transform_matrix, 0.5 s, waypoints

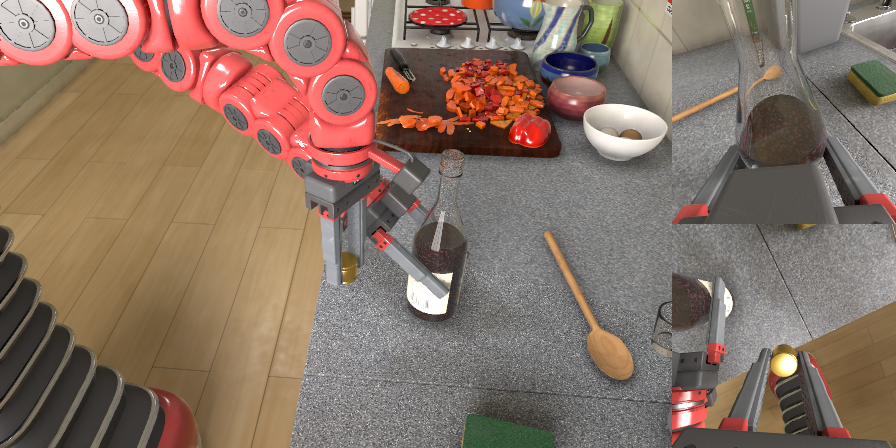R 691 -207 151, 2 0 -100, -54 -84 -1, 30. L 822 -122 78, 76 -31 -57, -38 -92 -1, 69. Camera 743 -733 616, -9 79 -61, 99 11 -1
right matrix: 0.841 -0.541 0.018 0.691 -0.541 -0.841 0.000 -0.207 0.015 -0.010 -1.000 0.151; gripper: 0.030
left matrix: 0.524 -0.381 0.762 0.822 -0.220 -0.925 -0.311 -0.122 0.823 -0.005 -0.568 0.078; gripper: 0.069

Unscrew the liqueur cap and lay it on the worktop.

right matrix: 0.802 -0.598 -0.003 0.688 -0.598 -0.802 -0.002 -0.211 -0.001 0.003 -1.000 0.030; gripper: 0.021
left matrix: 0.526 -0.380 0.761 0.822 -0.222 -0.925 -0.308 -0.122 0.821 -0.007 -0.571 0.077; gripper: 0.060
